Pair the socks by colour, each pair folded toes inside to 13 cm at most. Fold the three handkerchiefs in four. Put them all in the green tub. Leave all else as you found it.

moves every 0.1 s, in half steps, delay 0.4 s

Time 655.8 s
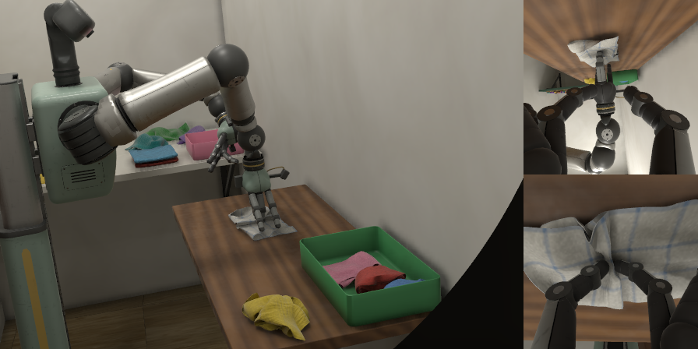C516 R480667724499600502530502405002t500490645i523598633m500510646r477599632e474552661 L472637779527556422596483521030t500525645i523398629m500477647r477400632e374575841

Ri500493504r500493504
Ri500494504r500493504
Ri500495503r500493504
Ri500495503r500493504
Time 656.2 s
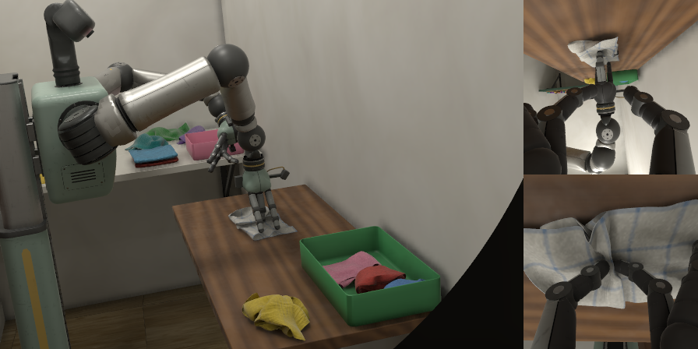C516 R480667724499600502530502405002t500490645i523591638m500510646r477590638e473552661 L471637779527556422596483521030t500525645i523398629m500477647r477400632e374575841

Ri500497501r500493503
Ri500498501
Ri500498501
Ri500497501
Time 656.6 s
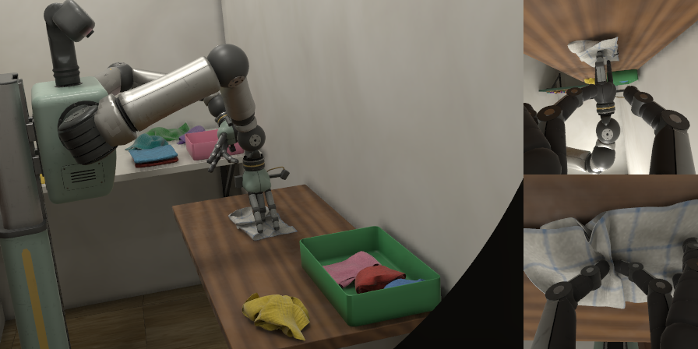C516 R480667724499600502530502405002t500490645i523584643m500510646r477582643e473552661 L471637779527556422596483521030t500525645i523398629m500477647r477400632e374575841

Ri500498501
R499494496i500498501
R499482496501500498500i500498501
R499468498
R497458497503500497500i500499500
R497452497i500499500
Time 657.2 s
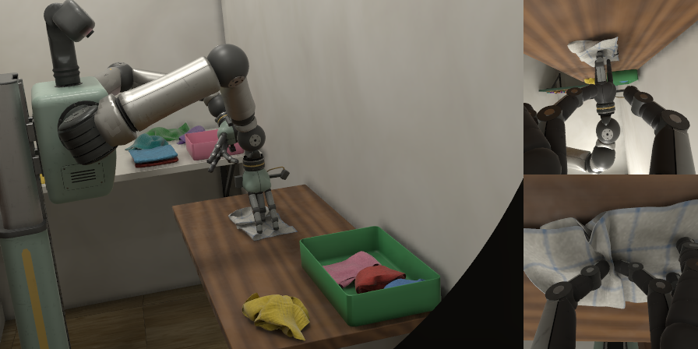C516 R480667724499600502530502405002t500490645i523580644m500510646r477577645e473551661 L472637779527556422596483521030t500525645i523398629m500477647r477400632e374575841

R499450498501500498500
R501448498501500498500
R498446499501500496500
R499444498501500496500
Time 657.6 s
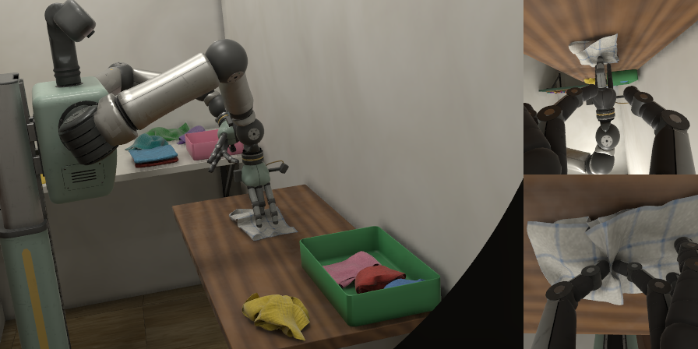C516 R480660724501600503530503405000t500491644i523578645m500509646r477577645e472546658 L472637779527556422596483521030t500525645i523398629m500477647r477400632e374575841

R499444498503500497500
R499444498
R499444498501500498500
R499446498501500496500e481468493
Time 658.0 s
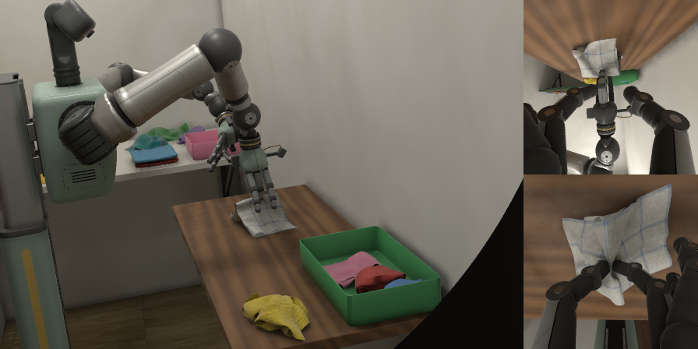C516 R481649724504600504530502405000t500491644i523577645m500509646r477577645e469539655 L472637779527556422596483521030t500525645i523398629m500477647r477400632e374575841

R499450498e481470493
R499454498501500498500
R499458498501500498500
R501462498
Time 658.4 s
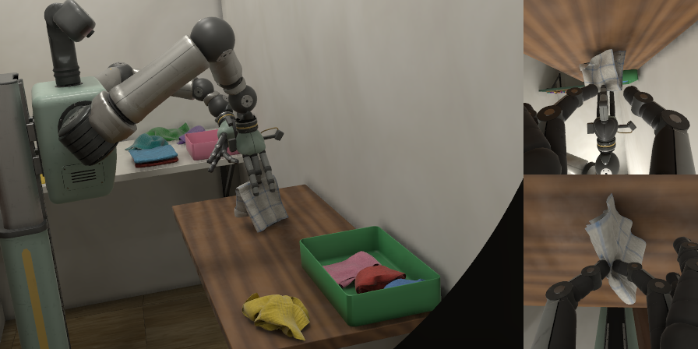C516 R481637724506600505530503405000t500491644i523577645m500509646r477577645e465533652 L472637779527556422596483521030t500525645i523398629m500477647r477400632e374575841

R499470498502500499500
R499482498
hold
hold
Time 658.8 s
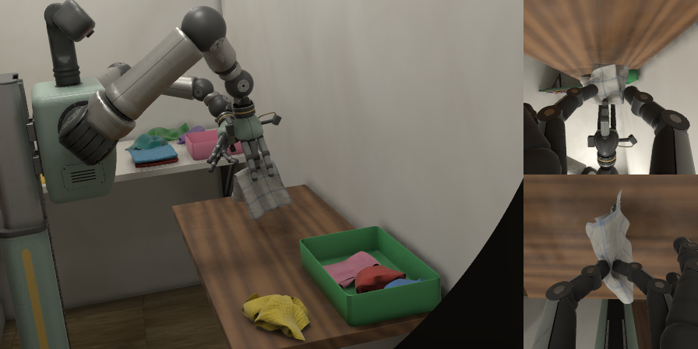C516 R481628724508600505530503405000t500491644i523578645m500509646r477577645e462528650 L472637779527556422596483521030t500525645i523398629m500477647r477400632e374575841

R499500498
hold
hold
hold
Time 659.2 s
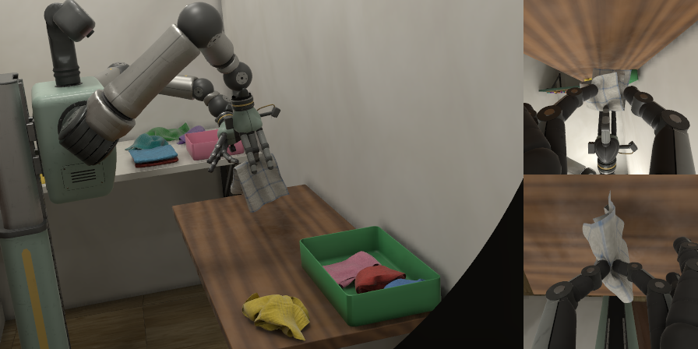C516 R481625724508599506530504405000t500491644i523578645m500509646r477577645e462527649 L472637779527556422596483521030t500525645i523398629m500477647r477400632e374575841

R497500495
hold
hold
hold
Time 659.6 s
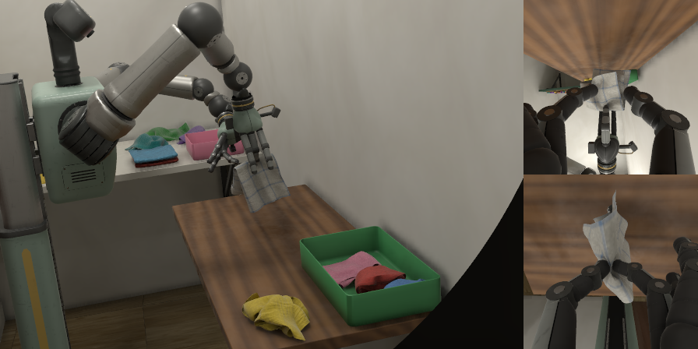C516 R481625724508599506530504405000t500491644i523578645m500509646r477577645e462527649 L472637779527556422596483521030t500525645i523398629m500477647r477400632e374575841

hold
hold
R499498498
hold
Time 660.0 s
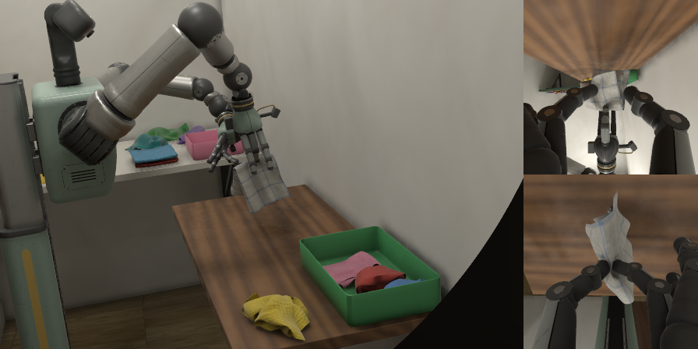C516 R481625723508599506530504405000t500491644i523578645m500509646r477577645e462527649 L472637779527556422596483521030t500525645i523398629m500477647r477400632e374575841

hold
hold
hold
hold
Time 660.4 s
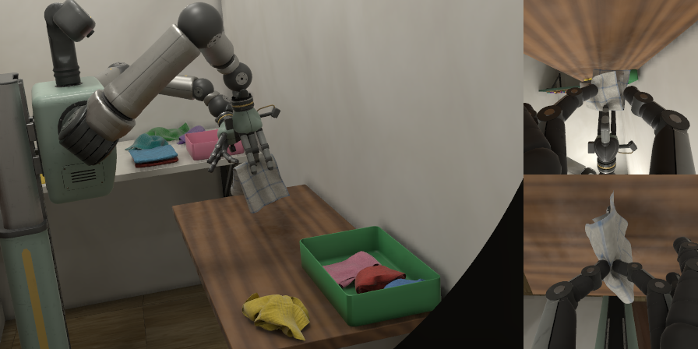C516 R481625723508599506530504405000t500491644i523578645m500509646r477577645e462527649 L472637779527556422596483521030t500525645i523398629m500477647r477400632e374575841

hold
hold
hold
hold
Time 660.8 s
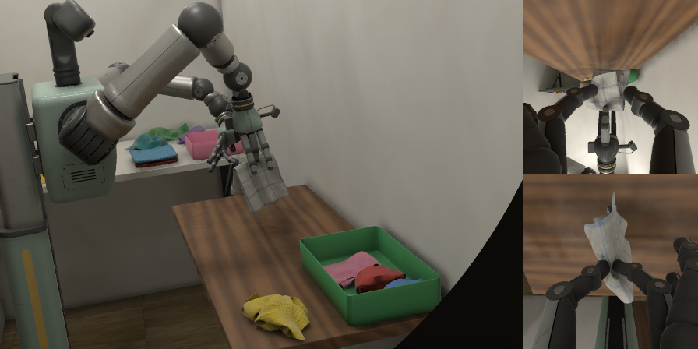C516 R481625723508599506530504405000t500491644i523578645m500509646r477577645e462527649 L472637779527556422596483521030t500525645i523398629m500477647r477400632e374575841

hold
hold
hold
hold
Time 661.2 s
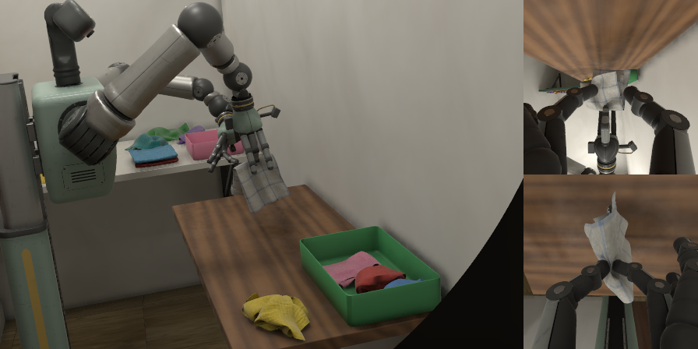C516 R481625723508599506530504405000t500491644i523578645m500509646r477577645e462527649 L472637779527556422596483521030t500525645i523398629m500477647r477400632e374575841

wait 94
R499498496500506500500
R502496494502512501500
R502496492502516501500
R503496490502518501500
R503496490504522501500
R503494490504524501500
R501494488504526501500
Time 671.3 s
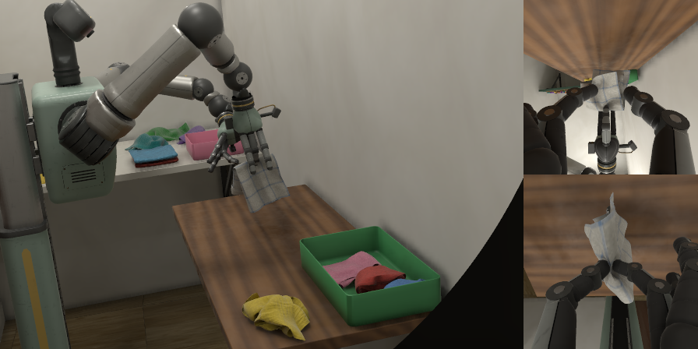C516 R481625723508599506523504403000t500491644i523578645m500509646r477577645e462527648 L472637779527556422596483521030t500525645i523398629m500477647r477400632e374575841

R503494488504528501500
R503494488504530501500
R503494488504532501500
R503494488504532501500
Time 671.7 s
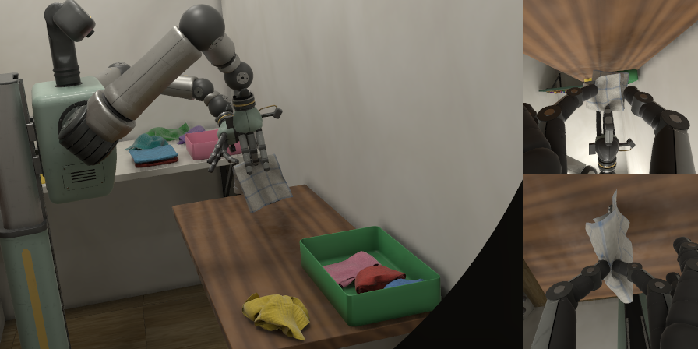C516 R482624721509599507505507400000t500491644i523578645m500509646r477577645e463528645 L472637779527556422596483521030t500525645i523398629m500477647r477400632e374575841

R504496486504534501500e500500492
R504496486504534501500
R504494486504534501500
R505492487504536501500
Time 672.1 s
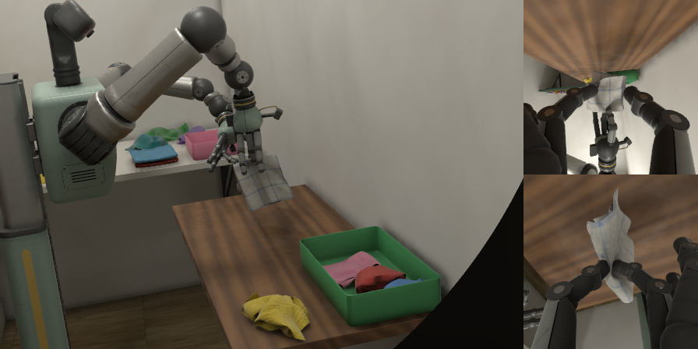C516 R483623719510599508479510403000t500491644i523578645m500509646r477577645e464529642 L472637779527556422596483521030t500525645i523398629m500477647r477400632e374575841

R506494485504536501500
R505494487506536502500
R504494486506536502500
R504494486504534501500
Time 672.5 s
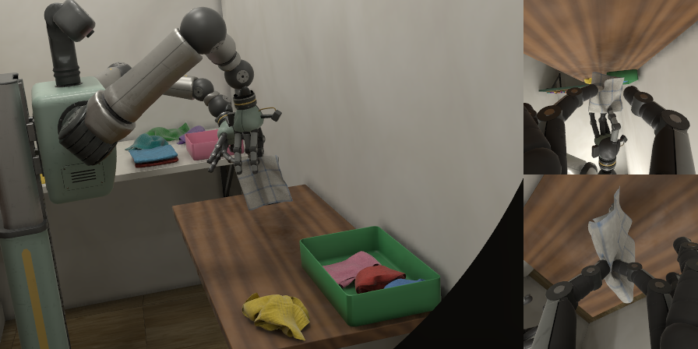C516 R484622717511599508457512411000t500491644i523578645m500509646r477577645e464530640 L472637779527556422596483521030t500525645i523398629m500477647r477400632e374575841

R504494486504532501500
R503494488504532501500
R503494488504532501500
R503494488504530501500
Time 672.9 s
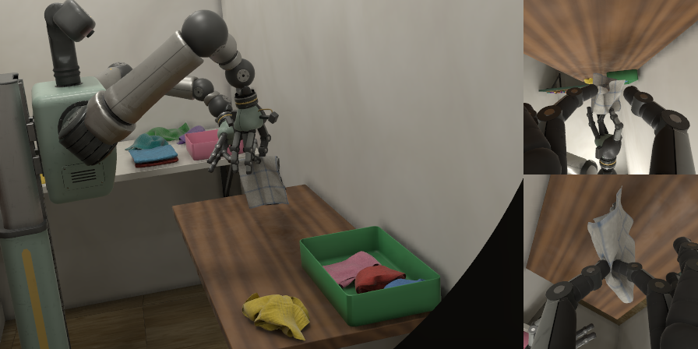C516 R486621714513599509435515426000t500491644i523578645m500509646r477577645e465531637 L472637779527556422596483521030t500525645i523398629m500477647r477400632e374575841

R503494488504530501500e500500494
R503494488504528501500e499498496
R503494490504524501500
R503496490504522501500
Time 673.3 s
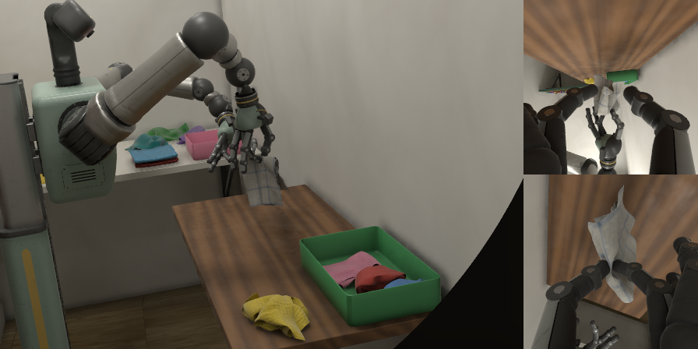C516 R487620712514599508419516444000t500491644i523578645m500509646r477577645e465532635 L472637779527556422596483521030t500525645i523398629m500477647r477400632e374575841

R503498490502520501500
R502496492502518501500
R500496494502514501500
R499498496502508501500
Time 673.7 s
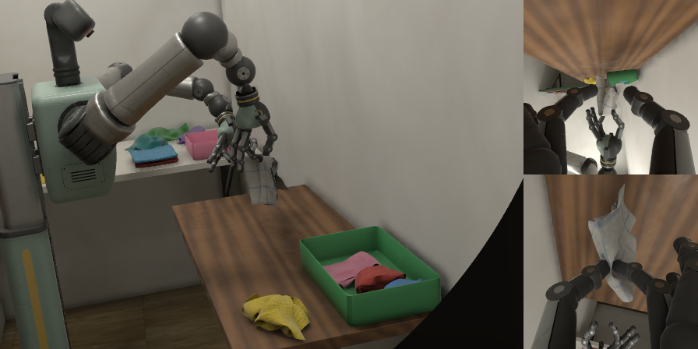C516 R488619710515599508409517463000t500491644i523578645m500509646r477577645e465532633 L472637779527556422596483521030t500525645i523398629m500477647r477400632e374575841

hold
R499498498
hold
hold
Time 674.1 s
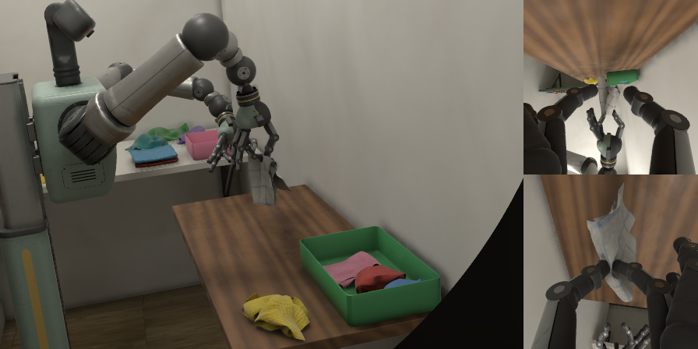C516 R488619710515598508406517471000t500491644i523578645m500509646r477577645e465532632 L472637779527556422596483521030t500525645i523398629m500477647r477400632e374575841

hold
hold
hold
hold
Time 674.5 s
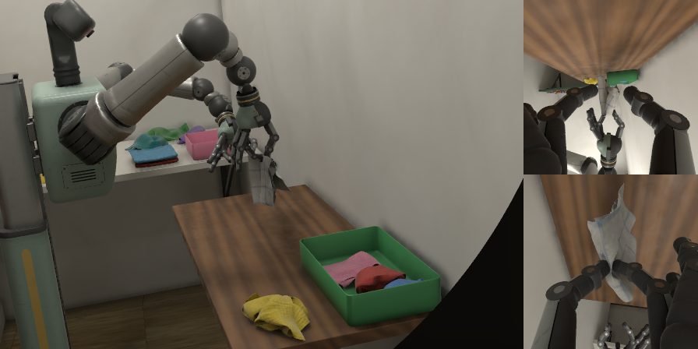C516 R488619710515599508406517471000t500491644i523578645m500509646r477577645e465532632 L472637779527556422596483521030t500525645i523398629m500477647r477400632e374575841

hold
hold
hold
hold
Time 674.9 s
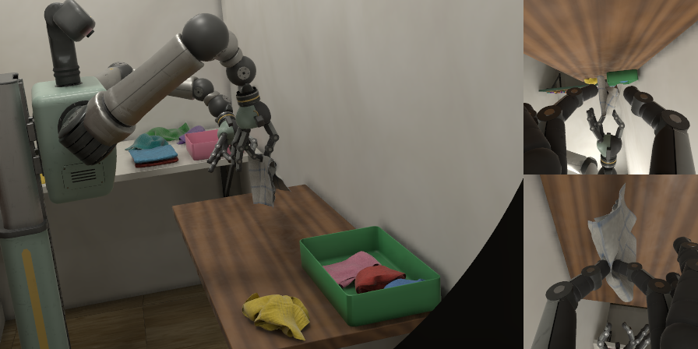C516 R488619710515599508406517471000t500491644i523578645m500509646r477577645e465532632 L472637779527556422596483521030t500525645i523398629m500477647r477400632e374575841

L506496479498500501500
L513496458497498503500
L519494441497498505500
L521494433496498507500
L525494426496498507500
L525494422496498507500e555496481
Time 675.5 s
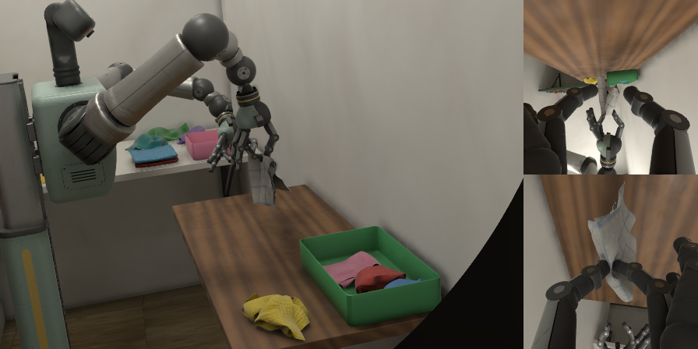C516 R488619710515598508406517471000t500491644i523578645m500509646r477577645e465532632 L473637776527555421596484522030t500525645i523398629m500477647r477400632e376575840

L525494420496498509500e556496484
L525494420496496509500t500501500m500499500
L525496422496496509500
L523496426496498509500
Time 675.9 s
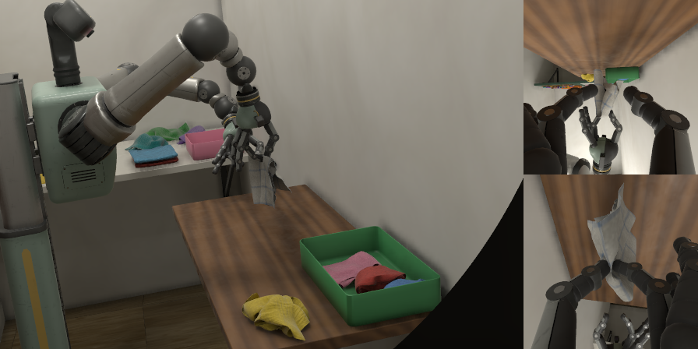C516 R488619710515599508406517471000t500491644i523578645m500509646r477577645e465532632 L478636759525554420597491524030t500525645i523398629m500477647r477400632e386576838

R499498498 L520498431497498505500
L517498436497498503500
L514498446
L512500454
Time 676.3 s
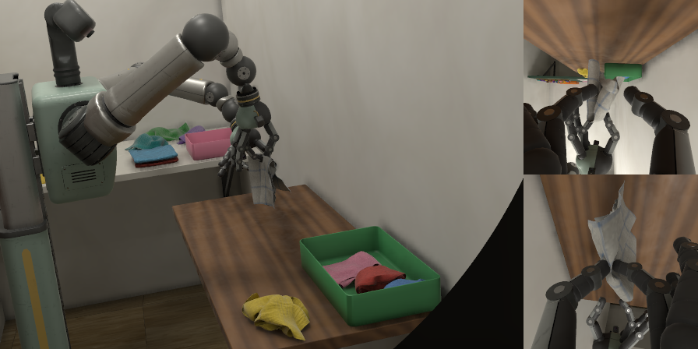C516 R488619710515599508406517471000t500491644i523578645m500509646r477577645e465532632 L484636743523554419597498526031t500526645i523398629m500476647r477400632e397577833

L510500463
L507498473
L502498484
hold
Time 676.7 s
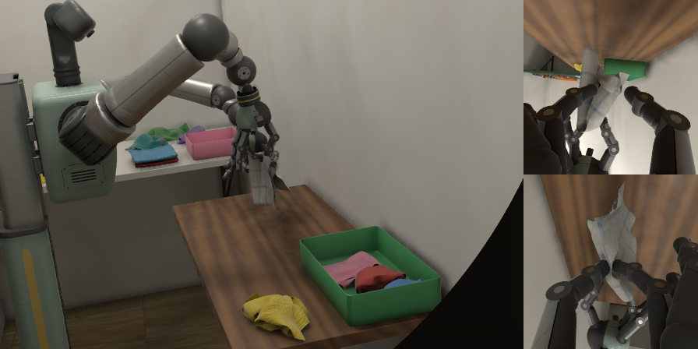C516 R488619709515599508406517471000t500491644i523578645m500509646r477577645e465532632 L487636732522553418596500526032t500526645i523398629m500476647r477400632e405578828

hold
hold
hold
L499500498t500498500m500502500r500497497
